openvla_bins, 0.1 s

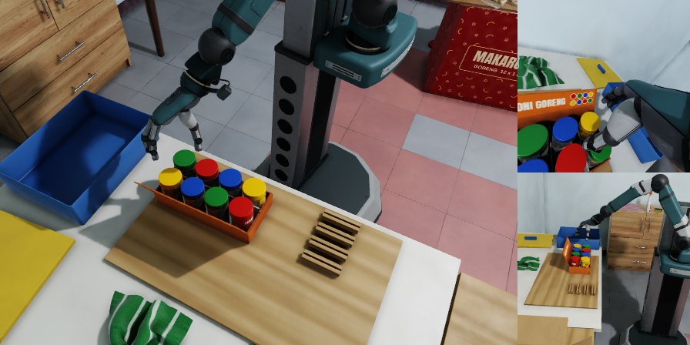R -180 -50 900, 4 83 55, -96 18 -21, 79, tips 15 0 125, 21 94 126, 4 95 126. Base. Camera 1632, 0 -61 -79

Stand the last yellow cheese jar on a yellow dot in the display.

139 119 130 128 128 128 211 128 128 128 128 128 128 128 128 128 128 128 128
